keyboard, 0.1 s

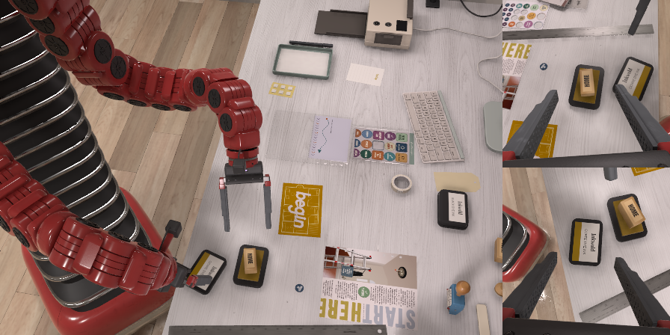R -177 1054 516, 23 88 41, 87 0 -49, 80. L -53 1038 618, 3 77 -64, -100 0 -5, 80. Camera 1150, -3 80 60, 100 4 0

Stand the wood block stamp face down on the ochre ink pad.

esc
